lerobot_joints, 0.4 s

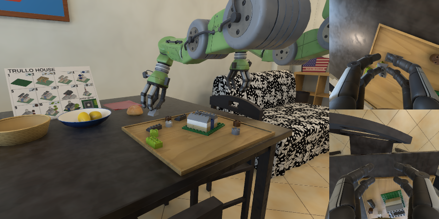R joints 19 -15 77 50 122 145 -76, 476 -338 152, 0 0 -100, -100 2 0, 45, tips 18 -31 147, 18 30 147, -18 30 147, -18 -30 146. L joints -15 -7 79 24 116 124 -101, 531 165 112, 3 35 -93, 35 -88 -32, 13, tips 19 14 146, 18 -15 146, -18 -13 147, -18 13 147. Torso joints 689. Base. Camera -137 540 303, 80 -54 -26, -56 -83 -1
{"right_j1.pos": 19.4, "right_j2.pos": -15.1, "right_j3.pos": 77.1, "right_j4.pos": 49.5, "right_j5.pos": 121.8, "right_j6.pos": 145.2, "right_j7.pos": -76.4, "right_grip.pos": 36, "right_thumb_x.pos": 18.4, "right_thumb_y.pos": -30.5, "right_thumb_z.pos": 146.9, "right_index_x.pos": 18.4, "right_index_y.pos": 30.4, "right_index_z.pos": 146.6, "right_middle_x.pos": -18.4, "right_middle_y.pos": 30.4, "right_middle_z.pos": 146.8, "right_ring_x.pos": -18.4, "right_ring_y.pos": -30.3, "right_ring_z.pos": 146.3, "left_j1.pos": -15.3, "left_j2.pos": -7.0, "left_j3.pos": 79.0, "left_j4.pos": 24.2, "left_j5.pos": 116.3, "left_j6.pos": 123.6, "left_j7.pos": -100.6, "left_grip.pos": 10, "left_thumb_x.pos": 18.6, "left_thumb_y.pos": 14.2, "left_thumb_z.pos": 146.4, "left_index_x.pos": 18.4, "left_index_y.pos": -14.9, "left_index_z.pos": 146.5, "left_middle_x.pos": -18.4, "left_middle_y.pos": -13.4, "left_middle_z.pos": 146.8, "left_ring_x.pos": -18.4, "left_ring_y.pos": 12.9, "left_ring_z.pos": 147.1, "t1.pos": 689.3, "forward.pos": 0.0, "left.pos": 0.0, "turn_left.pos": 0.0}

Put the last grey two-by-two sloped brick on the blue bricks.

{"right_j1.pos": 19.4, "right_j2.pos": -15.1, "right_j3.pos": 77.1, "right_j4.pos": 49.5, "right_j5.pos": 121.8, "right_j6.pos": 145.2, "right_j7.pos": -76.3, "right_grip.pos": 36, "right_thumb_x.pos": 18.4, "right_thumb_y.pos": -30.1, "right_thumb_z.pos": 146.9, "right_index_x.pos": 18.4, "right_index_y.pos": 30.1, "right_index_z.pos": 146.5, "right_middle_x.pos": -18.4, "right_middle_y.pos": 30.0, "right_middle_z.pos": 146.7, "right_ring_x.pos": -18.4, "right_ring_y.pos": -30.0, "right_ring_z.pos": 146.3, "left_j1.pos": -21.3, "left_j2.pos": 3.4, "left_j3.pos": 76.4, "left_j4.pos": 16.8, "left_j5.pos": 107.5, "left_j6.pos": 144.0, "left_j7.pos": -82.5, "left_grip.pos": 11, "left_thumb_x.pos": 18.6, "left_thumb_y.pos": 14.2, "left_thumb_z.pos": 146.4, "left_index_x.pos": 18.4, "left_index_y.pos": -14.8, "left_index_z.pos": 146.5, "left_middle_x.pos": -18.4, "left_middle_y.pos": -7.5, "left_middle_z.pos": 144.6, "left_ring_x.pos": -18.4, "left_ring_y.pos": 6.7, "left_ring_z.pos": 145.1, "t1.pos": 689.3, "forward.pos": 0.0, "left.pos": 0.0, "turn_left.pos": 0.0}
